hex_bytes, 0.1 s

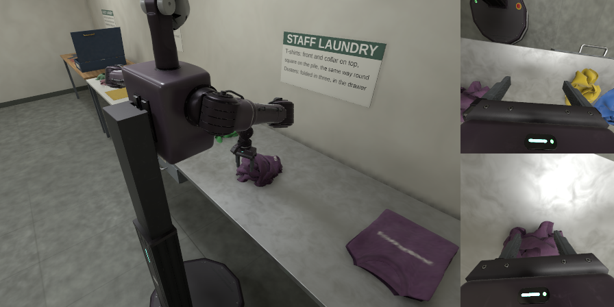R 46 782 1096, 0 100 0, -84 0 54, 68. L -268 682 1264, 0 100 0, -64 0 77, 110. Base. Camera 1693, -2 54 84, 100 4 0

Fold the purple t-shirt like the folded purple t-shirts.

7E285588E7FD7F67BB61C800800800800800800000800800800
